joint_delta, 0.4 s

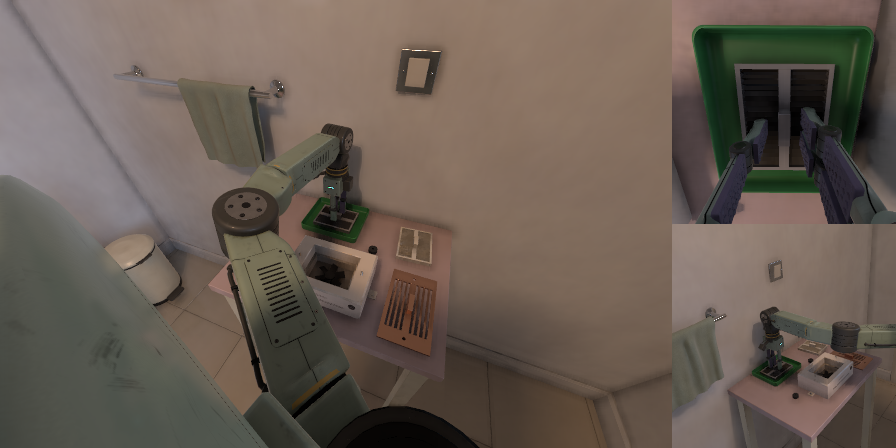R joints -74 99 96 65 80 89 -96, 706 427 43, 0 0 -100, 96 27 0, 34. Torso joints 581. Base. Camera 222 51 556, 58 45 -68, 62 -79 0

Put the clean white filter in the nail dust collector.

R508559465518461551466500 B500500500
